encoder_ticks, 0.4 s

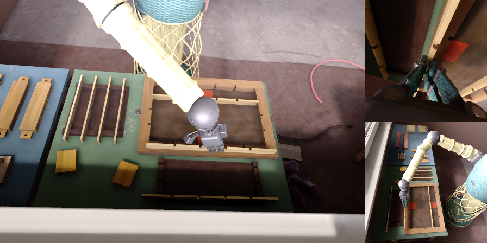R joints 114 19 45 81 139 43 136, 887 -5 86, 9 36 -93, -98 21 -1, 6. Torso joints 652. Camera 1185 -270 836, -48 19 -86, 21 97 10
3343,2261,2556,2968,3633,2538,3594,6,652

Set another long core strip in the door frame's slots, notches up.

3416,2272,2515,3146,3601,2435,3690,0,652
